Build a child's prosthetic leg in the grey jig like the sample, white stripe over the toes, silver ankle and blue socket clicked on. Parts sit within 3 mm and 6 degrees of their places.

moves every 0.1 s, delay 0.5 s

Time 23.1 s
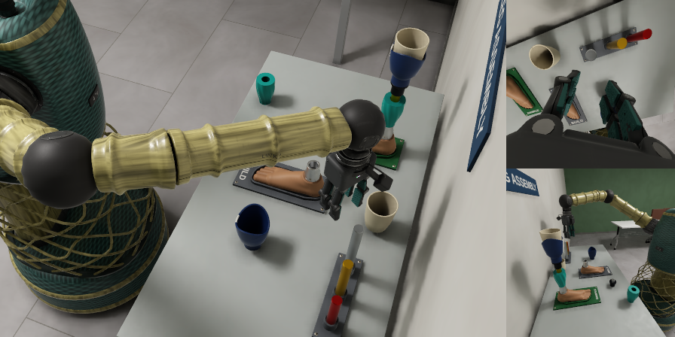C553 R548733403500600500414500448046e431666374

R501521494e501510494
R499511500
hold
hold
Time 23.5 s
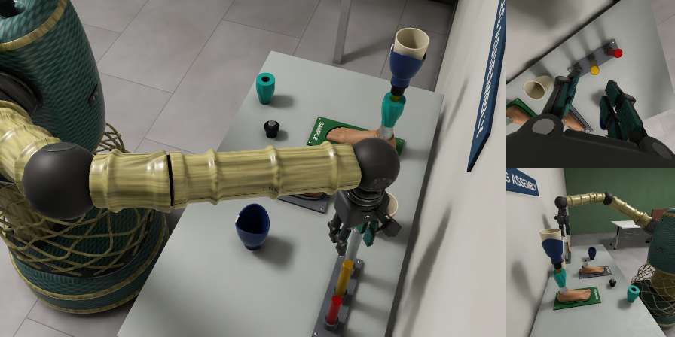C553 R551741384499600501406500467046e432670372

hold
hold
R501499501
hold
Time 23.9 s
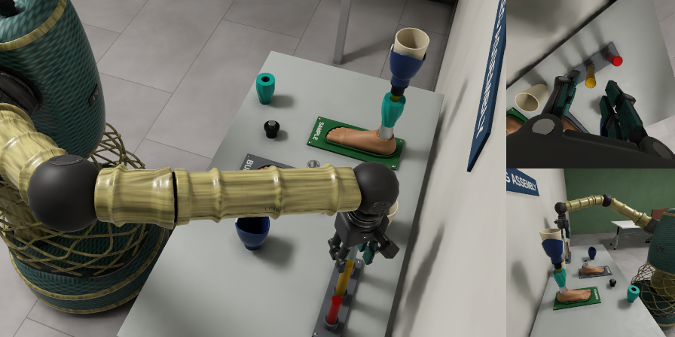C553 R551745383499600500406500467046e432673370

R500499501
hold
hold
R499512500
R499525500
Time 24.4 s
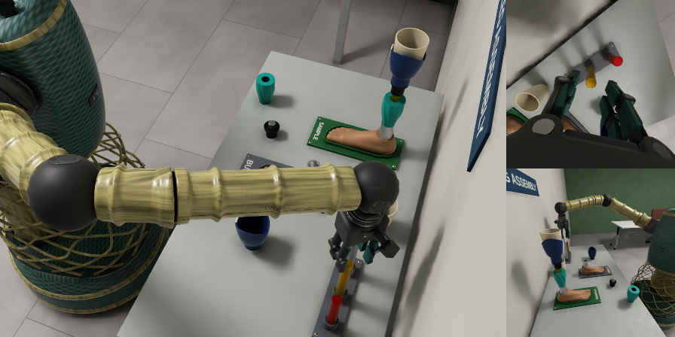C553 R551745384500600500406500467046e432673370

R499529500
R500526500
R499520500e502510496
R500514500
R500508500
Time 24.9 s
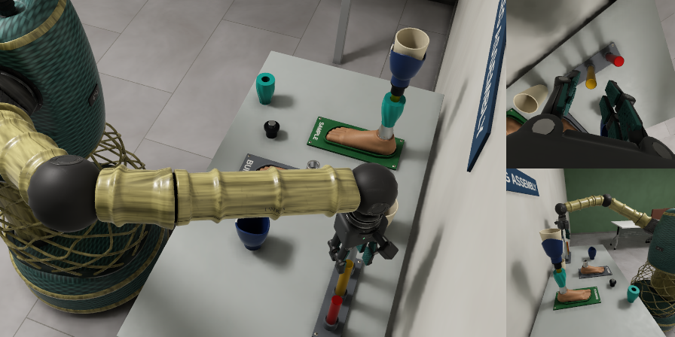C553 R551752384500600500406500467046e433674370

hold
hold
R500500501500500500460
R500500500500500500460
